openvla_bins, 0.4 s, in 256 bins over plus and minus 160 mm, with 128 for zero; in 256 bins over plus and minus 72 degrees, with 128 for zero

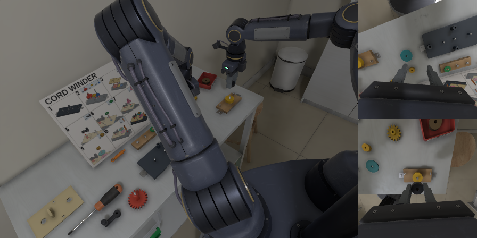R 221 -152 895, 8 67 73, 62 -61 49, 31. L 21 -41 824, 8 67 74, -92 34 -21, 52. Base. Camera 696, -8 -67 -74

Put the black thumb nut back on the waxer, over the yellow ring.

131 149 152 128 128 128 2 128 128 128 128 128 128 121 128 128 128
